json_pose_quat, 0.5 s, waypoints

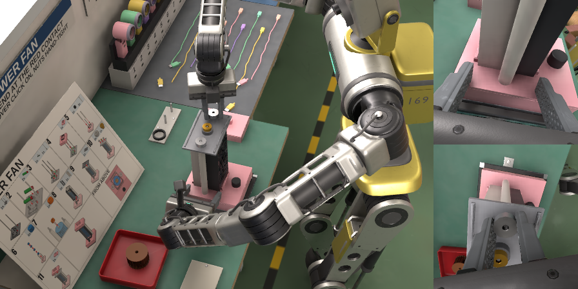R 384 -36 244, 0 0 -100, -100 -1 0, 24. L 426 63 60, -35 -85 -41, -92 38 0, 73. Base. Camera 412 1163 1459, -2 -67 -74, -100 7 -4
{"right": {"position": [0.384, -0.036, 0.244], "rotation": [0.000, 0.712, -0.703, -0.001], "gripper": 0.024}, "left": {"position": [0.426, 0.063, 0.060], "rotation": [0.452, 0.466, -0.697, 0.304], "gripper": 0.073}, "base": [0.000, 0.000, 0.000]}

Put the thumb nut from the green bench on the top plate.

{"right": {"position": [0.385, -0.036, 0.243], "rotation": [0.000, 0.793, -0.609, 0.000], "gripper": 0.039}, "left": {"position": [0.426, 0.065, 0.053], "rotation": [0.446, 0.469, -0.701, 0.300]}}
